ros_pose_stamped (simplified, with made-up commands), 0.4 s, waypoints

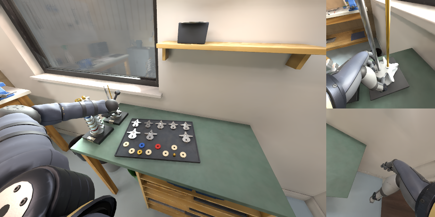R 515 -359 279, 0 0 -100, 100 0 0, 96, tips 15 -12 123, 21 106 124, 4 106 125, -13 107 122, -28 104 102. L 477 664 53, 47 14 -87, 29 -96 0, 30, tips 15 -16 110, 16 -78 111, 6 -45 63, -10 -43 56, -22 -42 51. Base. Head 30 36. Camera 126 44 554, 69 41 -59, 51 -86 0
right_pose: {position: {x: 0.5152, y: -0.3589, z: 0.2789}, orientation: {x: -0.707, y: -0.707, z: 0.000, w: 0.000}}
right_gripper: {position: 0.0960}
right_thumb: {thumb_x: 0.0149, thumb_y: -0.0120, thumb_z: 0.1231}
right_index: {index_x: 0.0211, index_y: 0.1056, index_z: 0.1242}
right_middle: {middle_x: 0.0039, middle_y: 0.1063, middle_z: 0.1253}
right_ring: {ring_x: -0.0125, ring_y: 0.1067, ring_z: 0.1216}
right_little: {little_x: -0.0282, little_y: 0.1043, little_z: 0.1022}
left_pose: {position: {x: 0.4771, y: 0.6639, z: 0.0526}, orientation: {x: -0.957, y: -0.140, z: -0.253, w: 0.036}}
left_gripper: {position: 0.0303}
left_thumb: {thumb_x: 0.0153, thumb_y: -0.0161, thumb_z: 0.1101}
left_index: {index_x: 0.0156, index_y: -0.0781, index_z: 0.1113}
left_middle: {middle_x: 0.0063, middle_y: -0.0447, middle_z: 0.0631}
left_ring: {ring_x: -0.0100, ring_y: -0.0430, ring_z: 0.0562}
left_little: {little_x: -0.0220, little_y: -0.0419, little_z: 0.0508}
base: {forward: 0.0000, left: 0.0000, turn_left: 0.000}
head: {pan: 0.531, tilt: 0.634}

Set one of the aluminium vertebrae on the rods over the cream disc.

right_pose: {position: {x: 0.5150, y: -0.3591, z: 0.2789}, orientation: {x: -0.707, y: -0.707, z: 0.000, w: 0.000}}
left_pose: {position: {x: 0.4765, y: 0.6634, z: 0.0521}, orientation: {x: -0.957, y: -0.140, z: -0.253, w: 0.035}}
left_gripper: {position: 0.0338}
left_thumb: {thumb_x: 0.0144, thumb_y: -0.0141, thumb_z: 0.1146}
left_index: {index_x: 0.0156, index_y: -0.0806, index_z: 0.1172}
left_ring: {ring_x: -0.0100, ring_y: -0.0418, ring_z: 0.0561}
left_little: {little_x: -0.0213, little_y: -0.0410, little_z: 0.0507}
head: {pan: 0.530, tilt: 0.633}
